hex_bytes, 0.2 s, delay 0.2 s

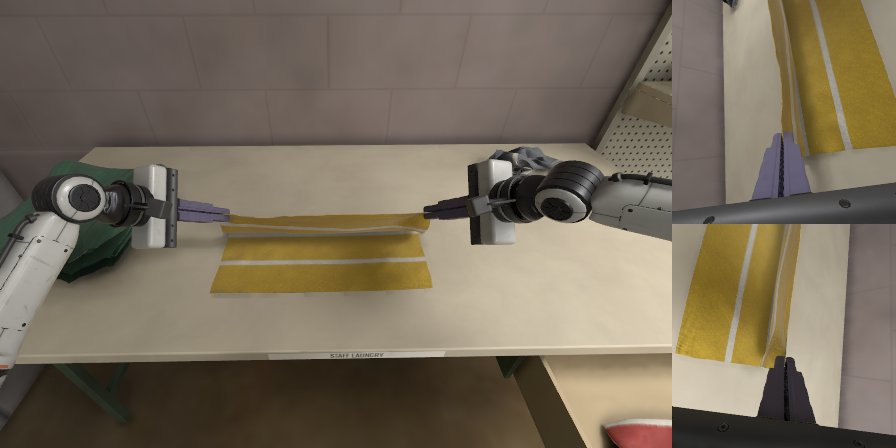R 190 396 509, -39 64 66, -2 -72 69, 2. L -230 405 512, 44 62 65, 2 72 -69, 2. Base. Head 0 40. Camera 1334, 0 64 77, 100 0 0

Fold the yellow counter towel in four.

7FC7017FE8387FF81CF828018D97FE7B08077E0F7F800800800800800
